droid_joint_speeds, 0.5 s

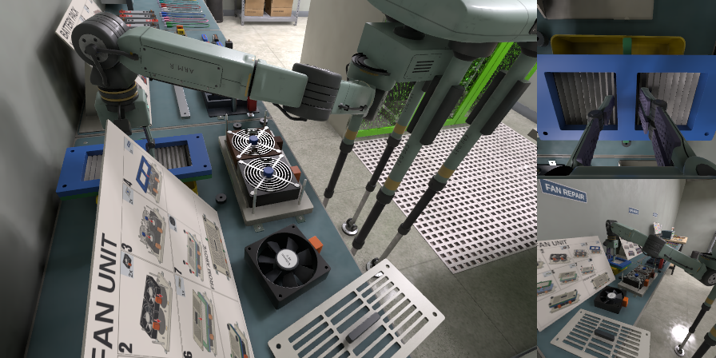R joints -39 112 94 58 69 99 -110, 852 89 82, 0 0 -100, 100 0 0, 40. Torso joints 567. Base. Camera 769 623 513, -29 -65 -70, -94 31 9

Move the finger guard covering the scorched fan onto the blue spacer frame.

[-0.34, 0.16, -0.21, 0.53, -0.15, 0.03, -0.25, 0.67, -0.001, 0.000, 0.000, 0.000]
